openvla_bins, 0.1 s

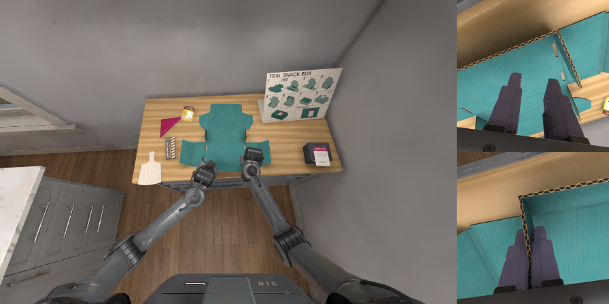R 105 63 860, 0 23 97, -100 -1 0, 7. L -96 72 798, -1 -12 99, -85 -53 -8, 27. Base. Head 0 69. Camera 876, 0 -36 -93

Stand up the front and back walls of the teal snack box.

128 128 128 128 128 128 1 135 132 128 134 127 152 72 128 128 128 128 128
